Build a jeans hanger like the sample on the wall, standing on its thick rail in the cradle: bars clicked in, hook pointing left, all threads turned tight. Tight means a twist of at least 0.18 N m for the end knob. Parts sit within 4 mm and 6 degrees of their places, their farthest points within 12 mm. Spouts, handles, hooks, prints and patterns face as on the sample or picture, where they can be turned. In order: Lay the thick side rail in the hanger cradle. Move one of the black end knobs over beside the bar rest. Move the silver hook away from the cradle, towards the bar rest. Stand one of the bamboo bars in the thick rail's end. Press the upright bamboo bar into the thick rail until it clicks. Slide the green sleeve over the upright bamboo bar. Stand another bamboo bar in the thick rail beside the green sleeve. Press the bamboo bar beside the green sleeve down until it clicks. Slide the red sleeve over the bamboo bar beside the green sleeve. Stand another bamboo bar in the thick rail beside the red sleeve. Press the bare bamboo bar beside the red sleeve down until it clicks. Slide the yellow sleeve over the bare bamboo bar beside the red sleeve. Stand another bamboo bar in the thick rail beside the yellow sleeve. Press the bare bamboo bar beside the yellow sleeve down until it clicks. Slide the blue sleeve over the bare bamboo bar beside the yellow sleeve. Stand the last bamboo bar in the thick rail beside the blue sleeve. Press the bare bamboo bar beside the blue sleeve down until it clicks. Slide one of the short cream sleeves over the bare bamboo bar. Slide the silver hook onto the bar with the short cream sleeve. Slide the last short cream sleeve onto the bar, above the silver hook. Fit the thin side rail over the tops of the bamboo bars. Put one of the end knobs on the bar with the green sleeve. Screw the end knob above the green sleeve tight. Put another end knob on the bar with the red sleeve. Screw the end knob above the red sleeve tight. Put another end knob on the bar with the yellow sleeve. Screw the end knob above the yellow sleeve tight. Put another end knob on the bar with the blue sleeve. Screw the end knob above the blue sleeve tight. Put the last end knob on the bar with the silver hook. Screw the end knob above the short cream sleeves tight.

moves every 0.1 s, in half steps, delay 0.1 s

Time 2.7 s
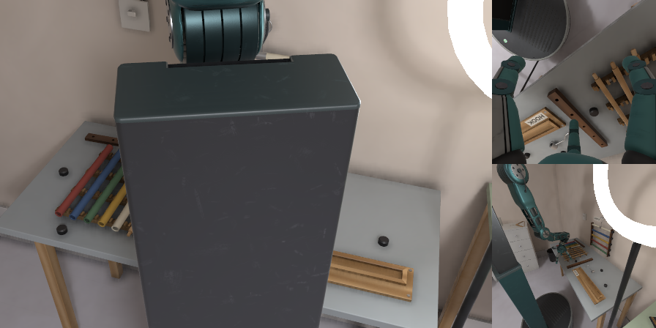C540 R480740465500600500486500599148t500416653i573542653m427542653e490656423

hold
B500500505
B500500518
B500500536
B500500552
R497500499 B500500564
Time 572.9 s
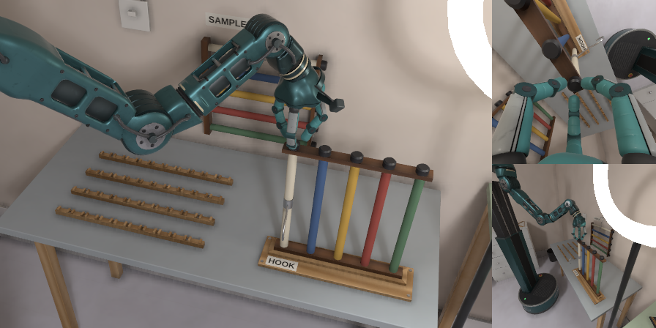C540 R530670477501600500403501475026t500479652i518511652m482511652e460639443

R499512498t500505500i496498500m504498500
R499512498i496497500m504498500
R502504499500508500500t500505500i498499500m504498500
R500504500499548503500t500502499i497498498m503498498
R498504501499592503500t500505497i492496496m507496496
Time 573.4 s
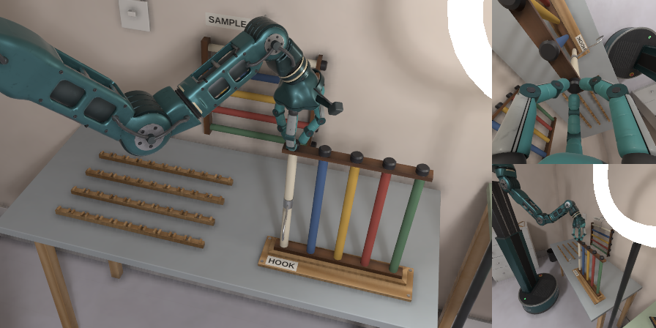C540 R530672477500600500402500480019t500484653i516509653m484509653e460639443

R499504503500618500500
R499504503499624498500t500506498
R499502503498626501500i493496497
R500502500498618501500
R500502500497576499500
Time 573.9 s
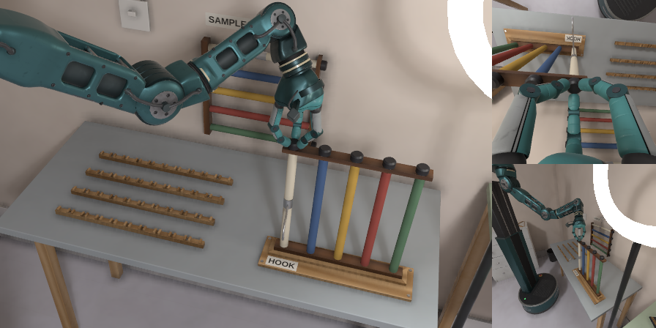C540 R530672477500600501440499580016t500484652i515508652m486508651e467626454

R499502498497530499500
hold
hold
R498502501501500502500
Rt500505498i494496498m505497499
R501494502t500502499i498498499m502499499
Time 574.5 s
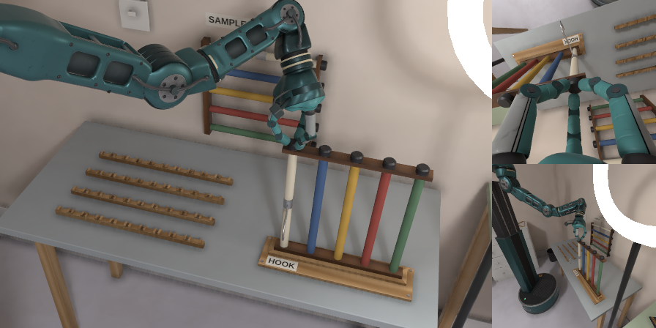C540 R530672477500600500451500587016t500484652i514508652m486508651e468624455

R499484503500496500500t500499500i501500500m499500500
R499486503500460500500
R498492501500414500500t500494501i505503501m495503501
R499500498500386500500t500495500
R500498496500378500500
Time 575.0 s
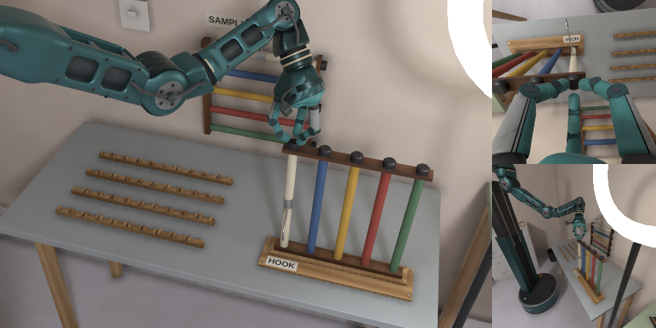C540 R530670478500600500422500562021t500481653i517510652m484509652e463631451

R500502496500376500500
R501506497500380500500
R502506499500416500500
R503502501502462499500
hold
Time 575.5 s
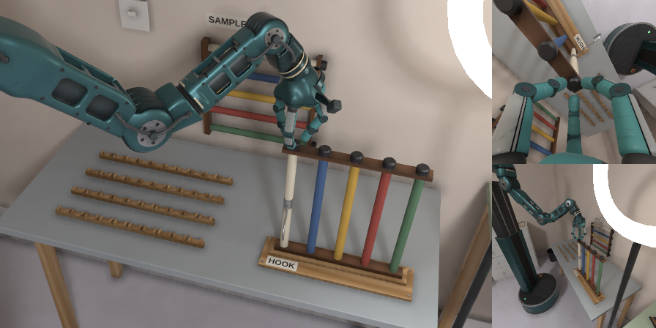C540 R530670477500600499402500479026t500479652i519511653m482510652e460638444

R498502501500500500500m499500500
Rt500501500i498499500m501499500
R500506500t500504500i495497500m504498500
R500512500
R500512500t500504500i495497499m504498500
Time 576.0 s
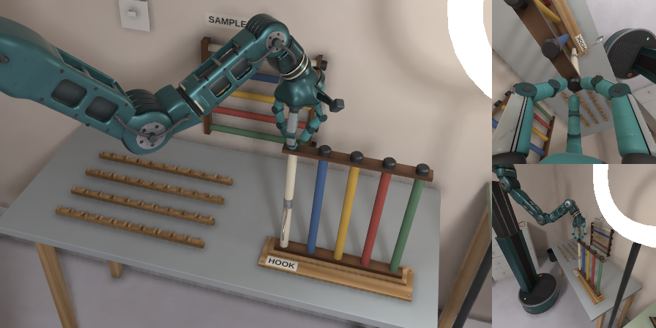C540 R530671477500600500403500475021t500481652i516509653m484509652e460639443

R500506500500504500500t500504500i500500499m502499500
R500506500500540500500t500503499i495497498m505497498
R499506503500586500500t500504497i492496496m507496496
R499506503500616500500
R499504503498624501500t500504498i493496497
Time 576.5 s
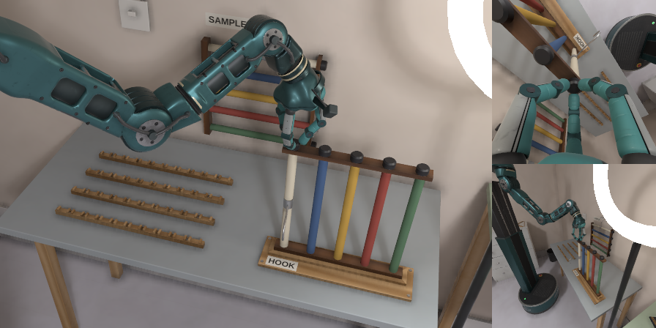C540 R530672477500600500400500503016t500483652i514508652m486508652e460638446

R501504502498626501500
R501504502498622501500i494497498
R500504500497586499500
R501504497497540499500
hold
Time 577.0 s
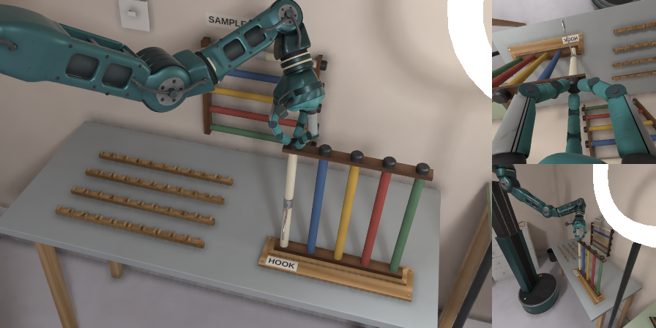C540 R530672477500600500447500585016t500484651i513508652m486508652e468624455

hold
hold
R501502502t500503499
R501494502t500501500i497498499m503499499
R501486502500494500500t500499500i501500500m499500500
R501486502500452500500
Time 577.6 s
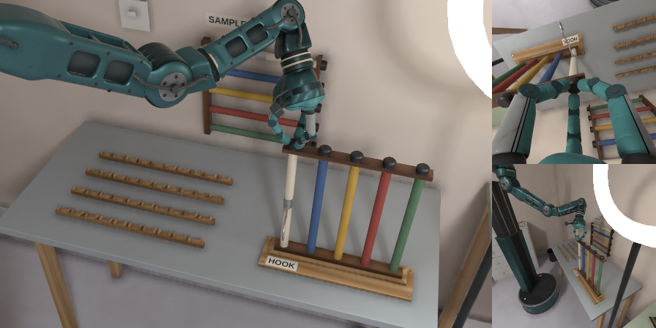C540 R530671477500600499451500587015t500484652i513507652m486508652e468623456

R500494500501406502500t500496500i505503500m495503500
R496500497501382502500t500496501i505503501m496502501
R498500496502378499500m497502501
R501504497502378499500t500498501
R504506498500384500500
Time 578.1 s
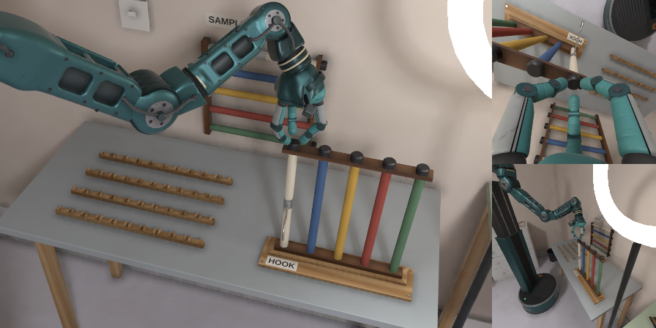C540 R530670478499600500405499530024t500480652i517510652m483510652e462634449

R502504499499426498500t500499500
R500502500501468497500
hold
hold
R500506500t500503500i497498500m502499500
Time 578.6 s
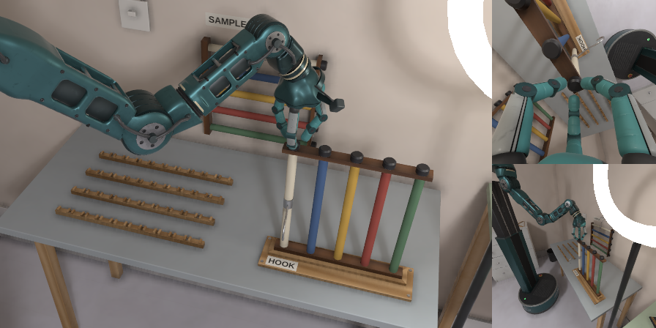C540 R530671477501600500403500475025t500479652i518510653m482510652e460639443

R499512498t500505500i495497500m504498500
R499512498499502503500t500505500
R500506500500510500500t500505500i500500499m504498500
R500504500500550500500t500503499i496498498m504498498
R499506503500592500500t500505497i492495496m507496496
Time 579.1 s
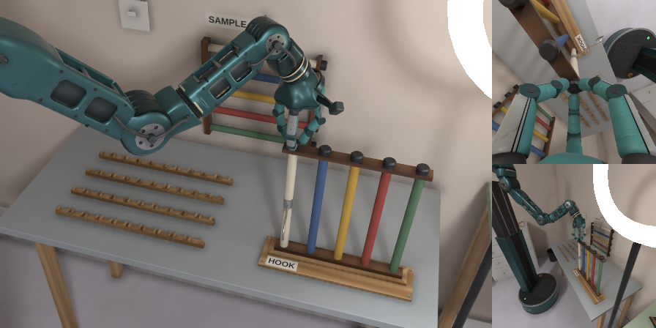C540 R530672477500600500402500481018t500483653i515509652m485509653e460639444

R499506503499618503500
R499504503498624501500t500506498i492495497m507496497
R499504503498626501500t500506498
R500504500497618499500
R500504500497576499500
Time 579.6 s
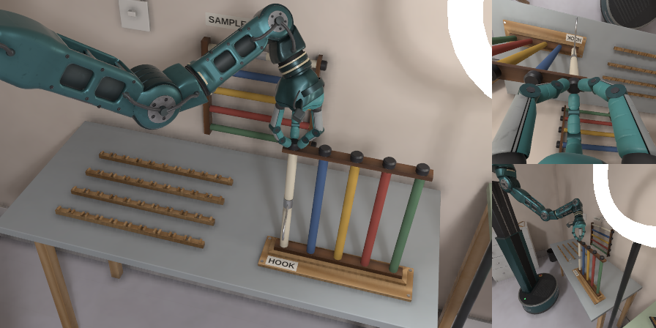C540 R530672477500600500425499566016t500483652i514508652m486508652e464630452

R500504500497532499500
R500504500
hold
R500502500501500502500t500504498i494497497m505497497
R500494500t500501499i498499499m502499499
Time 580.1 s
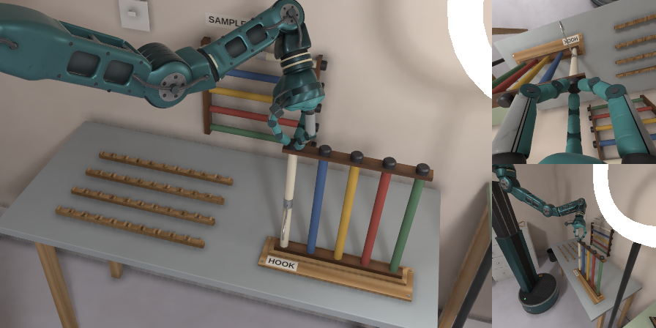C540 R530672477500600499451501587016t500484652i514508652m486508652e468623455

R500486500500492500500t500499500i501500500m499500500
R501486502500452500500t500498500i502501500m498501500
R499494503501406502500t500495501i505503501m495503501
R497498499501382502500
R498500496502378499500t500497500i503502500
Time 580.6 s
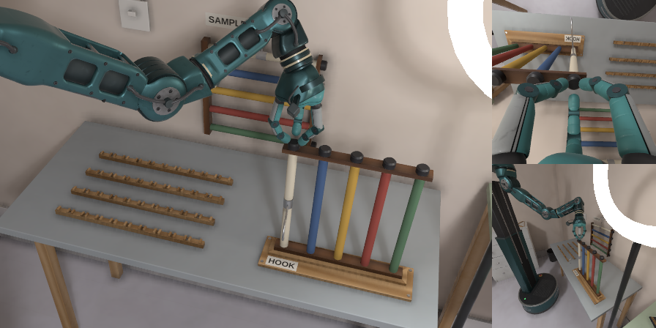C540 R530670478499600500413499550023t500480653i517510653m483510652e463632451

R501504497502376499500
R501508497499384498500
R502504499499426498500
R500502500500470500500
R500500500
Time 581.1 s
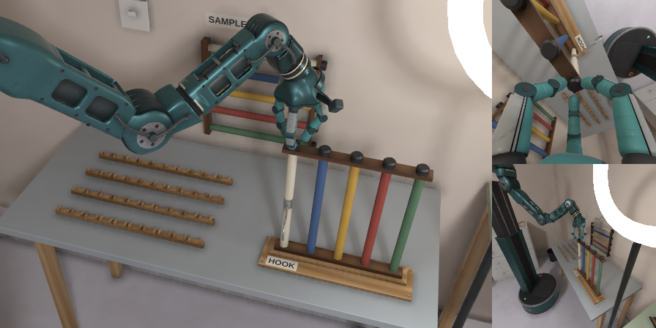C540 R530671477500600499403500476026t500479652i518511652m482511653e460639443

hold
Rt500503500i498499500m503498500
R499508498t500505500i496498500m505497500
R499512498t500505500
R500512500t500505500i496498500m505497500
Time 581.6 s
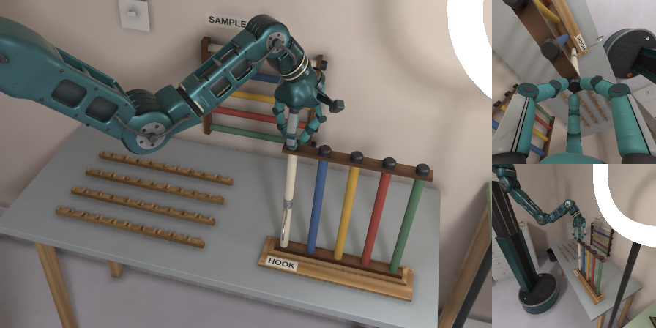C540 R530672477500600499403500475020t500482652i516509652m485509653e460639443

R500504500500510500500t500502499i497499499m503498498
R500506500500550500500t500505497i493496496m508496495
R500506500500592500500m507496496
R501504502500618500500
R499504503498624501500
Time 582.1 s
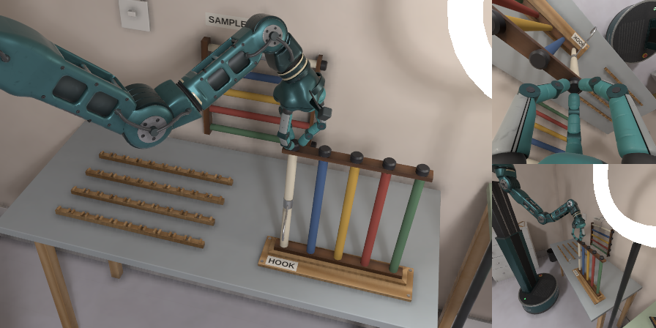C540 R530672477500600500404500528016t500484652i515508652m486508652e461636448

R499504503498626501500
R500504500497618499500
R499504498497578499500
hold
R498502501
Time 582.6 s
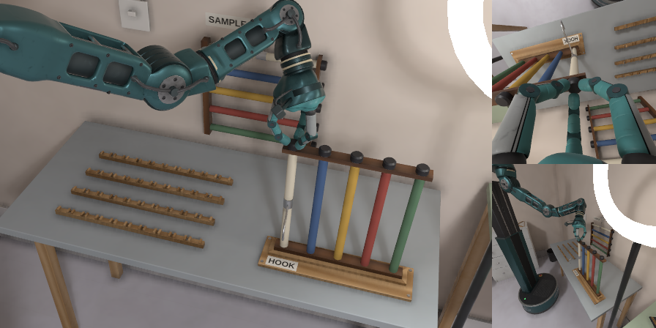C540 R530672477500600500451500587016t500484652i514508651m487508652e468624455

R498502501500502500500
hold
hold
R498494501t500503499i496498499m505497498
R498484501499492503500t500501500i499499500m502499500
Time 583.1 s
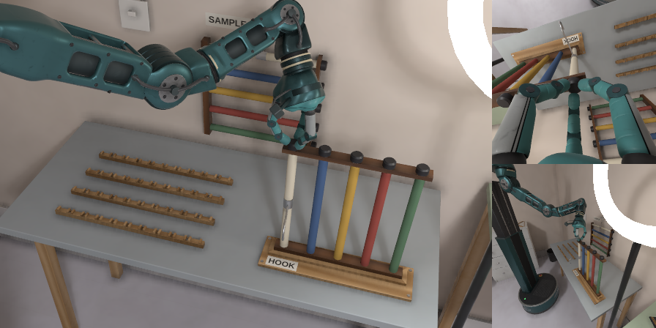C540 R530672477500600500451500587016t500484652i514508651m487508652e468624455

R501486502501452502500t500499500i501501500m499501500
R501494502500408500500t500496501i504503501m494503501
R498500496500382500500t500495501i505503501m493504501
R498498496500376500500t500496501
R501502497502376499500t500497500
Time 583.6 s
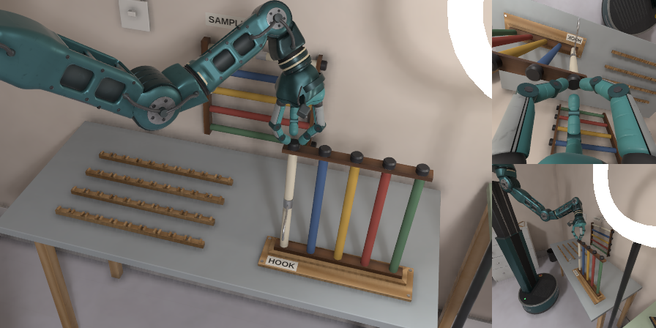C540 R530670477499600500405499530024t500480652i517510652m482510652e462635449

R502508499502384499500
R502506499501426497500t500499500
R502502499500470500500
Ri501500500
R500500500500500500500
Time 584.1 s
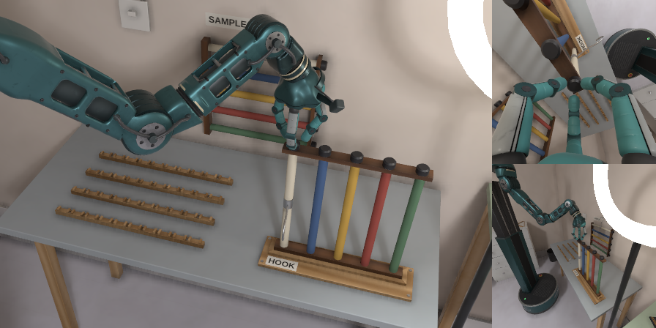C540 R530671477500600500403500475026t500478652i518510652m481511653e460639443

hold
hold
R499506498t500503500i498499500m503498500
R500512500t500505500i496498500m505497500
R498512501t500505500
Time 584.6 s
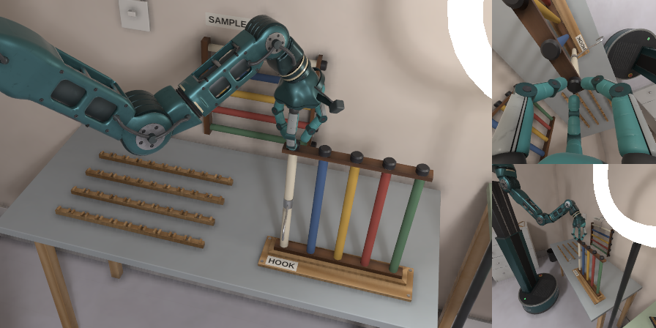C540 R530672477500600500403500475022t500481652i517510652m484509653e460639443

R500504500500510500500t500505500i496498500m501500500
R499504498500550500500t500503498i496498498m505497497
R498504501499592503500t500505497i493496496m508495496
R499504503499616503500
R500504504500624500500
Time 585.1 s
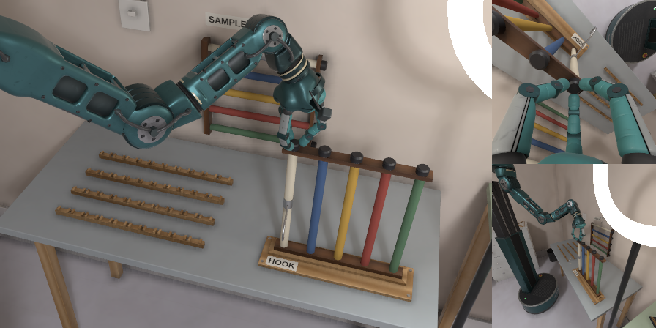C540 R530672477499600500404499527018t500483652i515509652m486508652e461636448

R499504503497626499500
R498502501497618499500
R499502498497578499500
hold
hold
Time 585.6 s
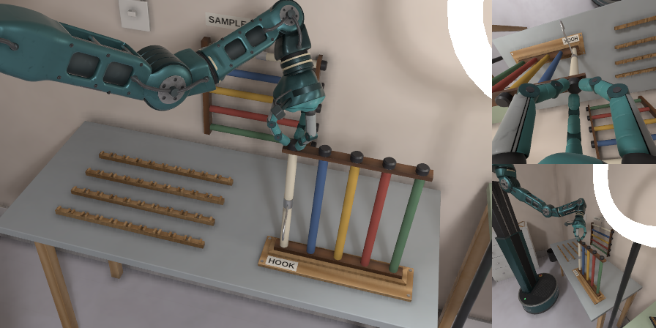C540 R530672477500600500451500587018t500483652i515509652m486508652e468624455

hold
R498492501t500502499i497498499m503498499
R498484501501492502500t500501500i500500501m501500500
R501484502501452502500t500499500i502501500m499501500
R500494500500408500500t500495501i505503501m494503501
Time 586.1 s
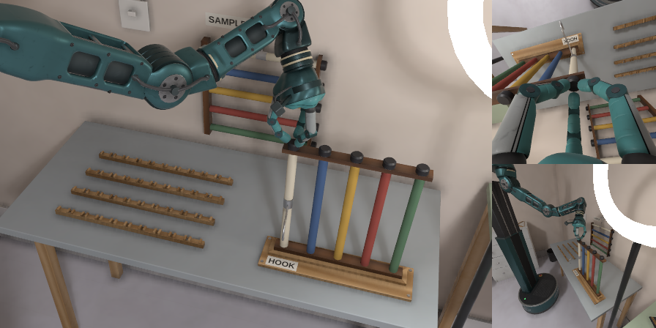C540 R530670477500600500447500585015t500484652i514508652m487507652e468624455

R499498498500382500500
R499500498500378500500t500497500
R501502497500376500500
R501508497502384499500t500499500
R502506499502426499500
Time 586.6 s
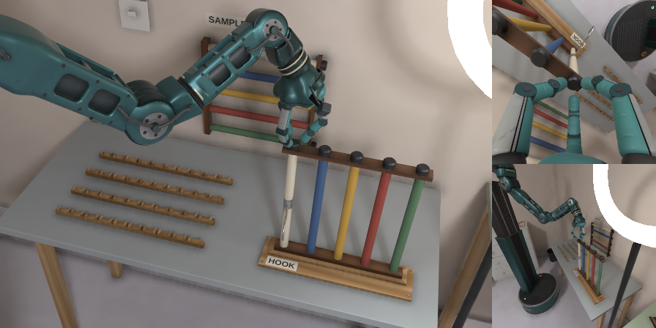C540 R530670477499600499400499498026t500479652i518511652m482511653e461636447

R502502499502470499500
hold
hold
R498506501t500502500i498499500m503498500
R500512500t500505500i496498500m505497500
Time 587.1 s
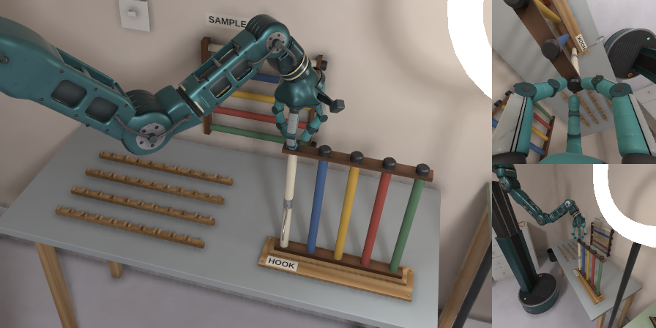C540 R530671477500600500403500475025t500479652i518510652m482510653e460639443

R500512500
R502504499500510500500t500505500i496498500m505497500
R499504498498550501500t500502499i496498498m505497497
R500504500498592501500t500504497i493496496m508495495
R501504502498618501500
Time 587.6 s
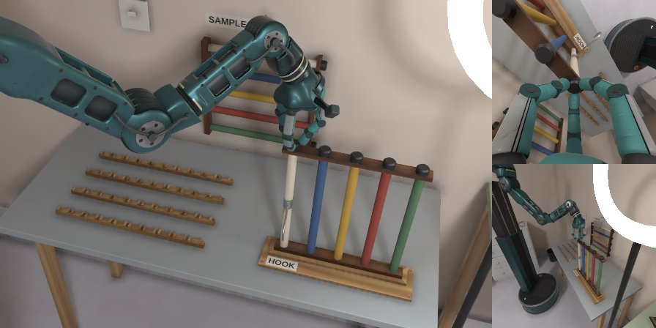C540 R530672477499600500400499507018t500483652i515509652m486508653e460637446

R501504502500624500500i494497497
R501502502497626499500m507496497
R500502500497616499500t500504499
R500502500497576499500
hold
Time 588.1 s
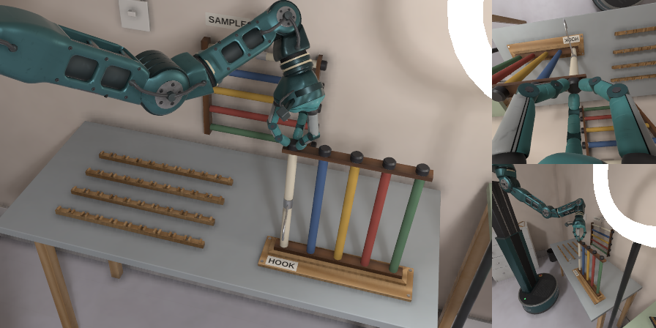C540 R530672477500600500447500584017t500483652i515509652m486508652e466626454

R500502500
R500502500500500500500
hold
hold
R501492502t500503499i496498499m505497498
R501482502501490502500t500501499i499499499m502499499
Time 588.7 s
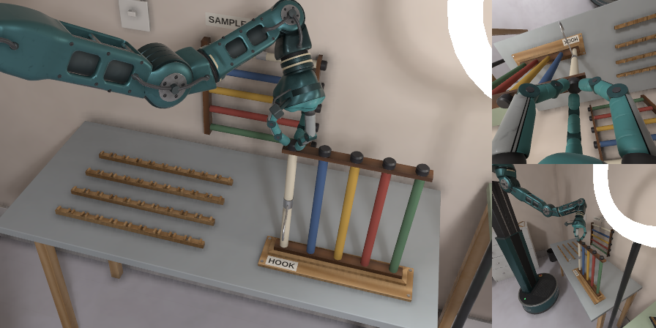C540 R530672477500600499452501588016t500484652i514508651m487508652e468623455

R501484502503450501500t500499500i501501500m499501500
R500494500503406501500t500494501i505503501m493504501
R496500497500382500500
R499500498499376498500i503502501
R501504497500376500500
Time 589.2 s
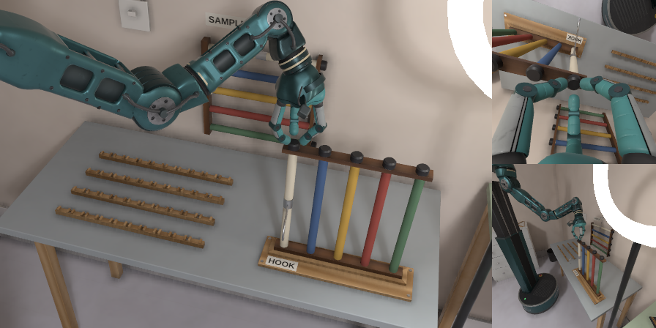C540 R530670477499600500404499530024t500479652i517510652m482510652e462635449

R502506499500386500500
R502504499502426499500
R502502499502470499500
hold
hold
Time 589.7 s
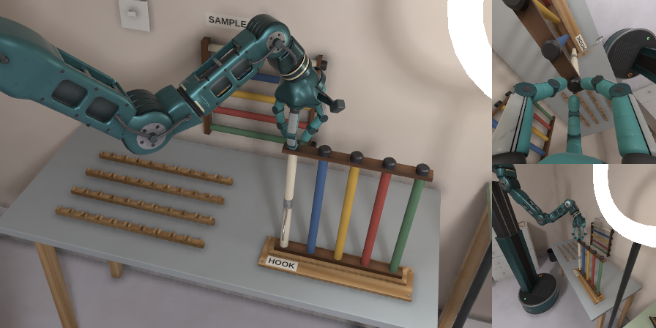C540 R530671477500600500403500475025t500479652i518510652m482511652e460639443

R498508501t500502500i498499500m502499500
R500514500t500504500i496498500m504498500
Rt500504500
R500502500500510500500t500504500i501500500m504498500
R500502500500548500500t500502499i496498498m505497498
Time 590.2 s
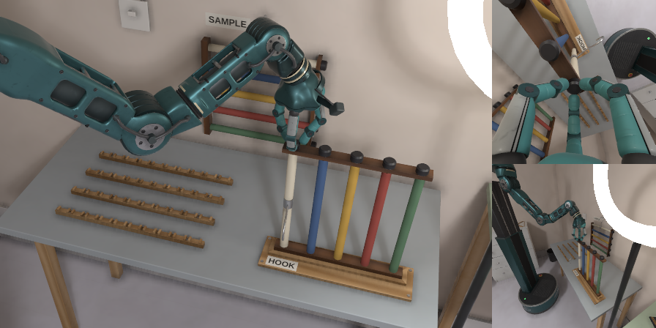C540 R530672477500600500403500476020t500482652i516509652m484509653e460639443

R498504501500592500500t500504497i493496496m507496496
R499504503498616501500
R501502502498624501500t500504498
R501502502498624501500i495497498
R500502500497616499500
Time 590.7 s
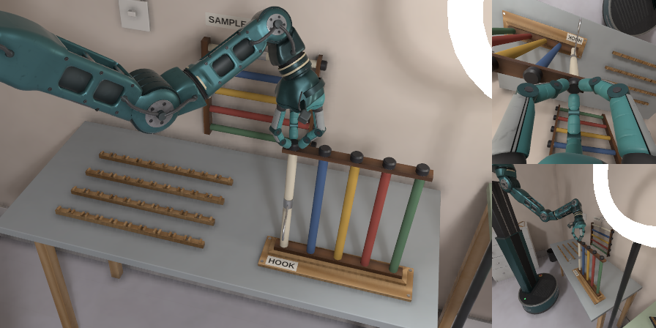C540 R530672477499600500419499558017t500483651i515508651m486508652e463633450

R500502500497576499500m504498498
hold
R500502500
hold
hold
R501494502t500502499i497498499
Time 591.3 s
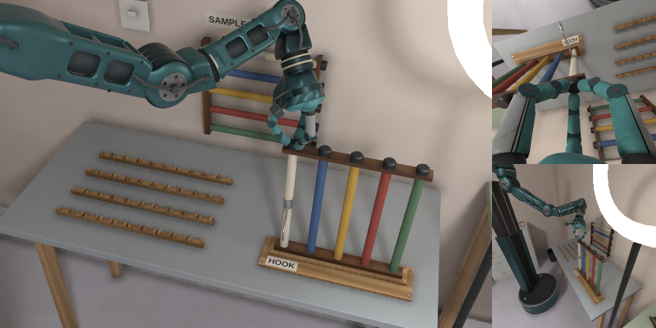C540 R530672477500600499451501587015t500484651i514508651m486508651e468623455

R501486502502492499500t500501500i499499500m501499500
R501486502502452499500t500499500i501500500m499500500
R500494500501406502500t500494501i506503501m494503501
R499500498500382500500t500491501i509505501m491505501
R499500498502376499500t500492501i508504501
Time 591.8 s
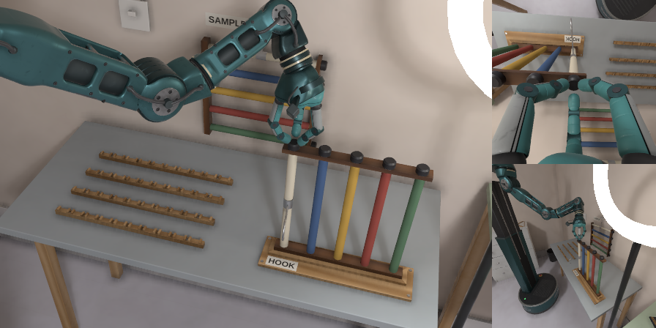C540 R530670477499600500413499550024t500479652i517510651m483510651e463632451

R499510498502376499500i505503501m495503501
R502516499500384500500
R504514498499426498500
R502506499501470497500
R500502500
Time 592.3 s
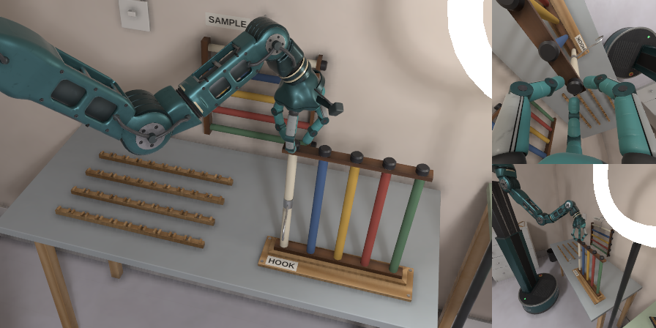C540 R530672477500600499403500476034t500475652i522513652m478513652e460639443

hold
Rt500502500i498499500m502499500
R499504498t500504500i496498500m504498500
R500508500t500504500
Rt500504500i496498500m504498500
